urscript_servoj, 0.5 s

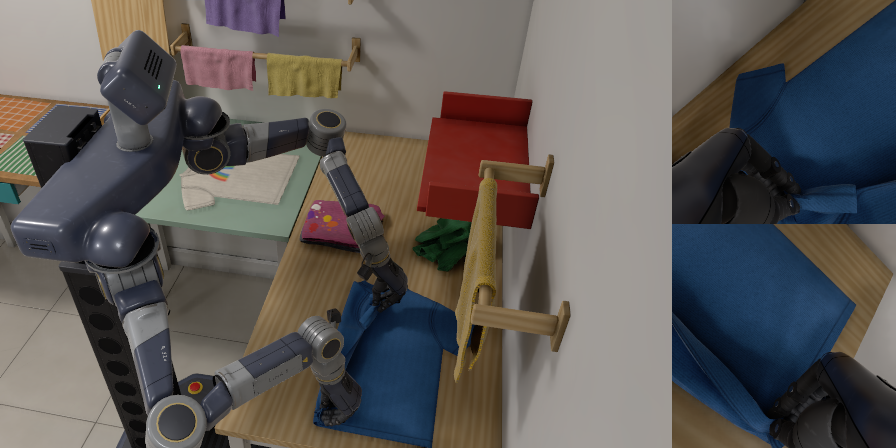R joints 52 70 -96 97 62 -79 48, 442 -198 840, -45 0 -89, 89 0 -45, 0, tips 14 41 124, 22 50 126, 3 49 125, -12 47 121, -27 49 110. L joints 28 83 -103 85 66 -68 64, 518 90 858, -31 0 -95, -95 0 31, 0, tips 14 -39 126, 22 -51 126, 4 -51 125, -13 -47 122, -28 -49 110. Torso joints 568. Base. Camera 591 -945 1982, -13 75 -64, 99 17 0
servoj([0.9035, 1.2254, -1.6836, 1.6915, 1.0782, -1.3840, 0.8402]) # right
rq_move(255) # right
set_thumb([0.014, 0.041, 0.124]) # right
set_index([0.022, 0.050, 0.126]) # right
set_middle([0.003, 0.049, 0.125]) # right
set_ring([-0.012, 0.047, 0.121]) # right
set_little([-0.027, 0.049, 0.110]) # right
servoj([0.4822, 1.4511, -1.7901, 1.4805, 1.1601, -1.1782, 1.1168]) # left
rq_move(255) # left
set_thumb([0.014, -0.039, 0.126]) # left
set_index([0.022, -0.051, 0.126]) # left
set_middle([0.004, -0.051, 0.125]) # left
set_ring([-0.013, -0.047, 0.122]) # left
set_little([-0.028, -0.049, 0.110]) # left
set_torso([0.568])
set_base([0.000, 0.000, 0.0000])

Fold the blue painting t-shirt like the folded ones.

servoj([0.8602, 1.2278, -1.6791, 1.6178, 1.1217, -1.3974, 0.8055]) # right
set_thumb([0.019, 0.073, 0.107]) # right
set_index([0.018, 0.029, 0.115]) # right
set_middle([0.005, 0.040, 0.121]) # right
set_ring([-0.012, 0.047, 0.122]) # right
servoj([0.4311, 1.4125, -1.8149, 1.3518, 1.1929, -1.1385, 1.0462]) # left
set_thumb([0.019, -0.077, 0.106]) # left
set_index([0.019, -0.030, 0.116]) # left
set_middle([0.005, -0.041, 0.120]) # left
set_ring([-0.012, -0.048, 0.122]) # left
set_torso([0.567])
